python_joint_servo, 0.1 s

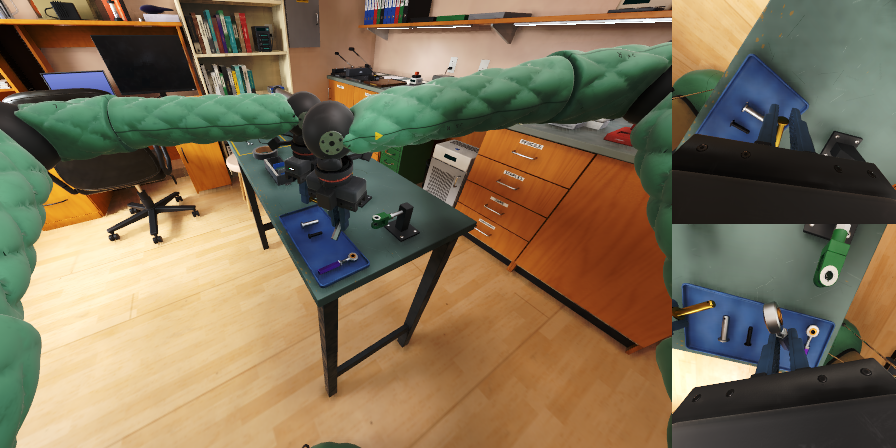R joints 111 28 -97 128 -80 87 -52, 542 14 79, 11 -9 -99, -51 -86 2, 14. L joints 102 41 -94 117 98 -92 136, 667 105 64, 2 5 -100, 87 -49 0, 17. Torso joints 455. Camera 147 5 404, 77 4 -64, 5 -100 0
right.servo_j([1.938, 0.490, -1.702, 2.227, -1.393, 1.513, -0.908])
right.gripper.move(0.014)
left.servo_j([1.783, 0.715, -1.633, 2.041, 1.707, -1.605, 2.381])
left.gripper.move(0.017)
torso.move(0.455)

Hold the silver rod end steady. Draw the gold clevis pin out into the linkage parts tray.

right.servo_j([1.923, 0.511, -1.685, 2.237, -1.358, 1.494, -0.916])
right.gripper.move(0.000)
left.servo_j([1.768, 0.714, -1.666, 2.060, 1.677, -1.578, 2.416])
left.gripper.move(0.000)
